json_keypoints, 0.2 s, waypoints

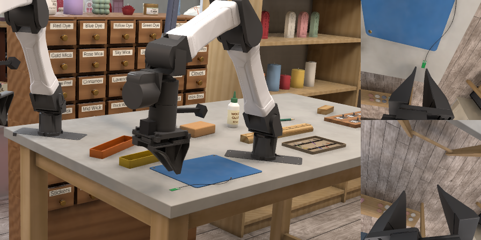R 400 -296 115, -4 0 -100, 3 100 0, 75. L 382 133 47, 1 -1 -100, 57 82 0, 22. Camera 1592 392 432, -95 -20 -22, -22 98 5
{"right": {"points": [404.5, -296.5, 235.3, 398.0, -343.3, 115.2, 401.0, -248.4, 115.6]}, "left": {"points": [380.9, 134.2, 166.5, 394.2, 149.8, 46.4, 370.4, 115.3, 46.6]}}

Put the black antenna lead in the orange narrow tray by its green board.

{"left": {"points": [385.5, 137.1, 149.7, 397.8, 153.2, 29.6, 373.8, 118.8, 29.9]}}
